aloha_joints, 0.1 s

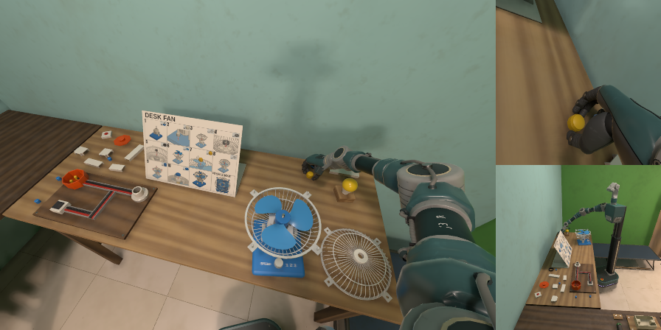R joints 65 48 -105 45 140 -24 -55, 630 -400 15, 0 0 -100, 94 34 0, 31, tips 15 24 124, 23 71 125, 6 69 124, -10 40 66, -21 39 60. Torso joints 807. Base. Camera 131 -20 726, 65 -12 -75, -19 -98 0
[1.126, 0.837, -1.839, 0.789, 2.445, -0.414, -0.958, 0.33, 0.015, 0.024, 0.124, 0.023, 0.071, 0.125, 0.006, 0.069, 0.124, -0.010, 0.040, 0.066, -0.021, 0.039, 0.060, 0.807, 0.000, 0.000, 0.000]

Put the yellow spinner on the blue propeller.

[1.130, 0.843, -1.840, 0.799, 2.443, -0.409, -0.955, 0.07, 0.018, 0.050, 0.116, 0.022, 0.057, 0.122, 0.006, 0.057, 0.120, -0.010, 0.040, 0.063, -0.021, 0.039, 0.058, 0.807, 0.000, 0.000, 0.000]
